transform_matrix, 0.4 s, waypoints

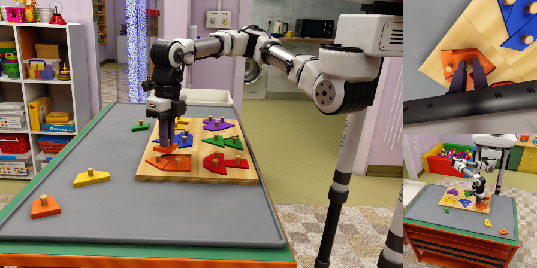R 660 -36 71, 1 0 -100, -54 -84 0, 13. Base. Camera 590 780 388, -2 -94 -34, -100 1 4
matrix: 0.841 -0.542 0.006 0.660 -0.542 -0.841 -0.002 -0.036 0.006 -0.001 -1.000 0.071; gripper: 0.013
base: 0.000 0.000 0.000

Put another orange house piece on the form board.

matrix: 0.816 -0.578 -0.001 0.658 -0.578 -0.816 0.004 -0.036 -0.003 -0.002 -1.000 0.062; gripper: 0.000
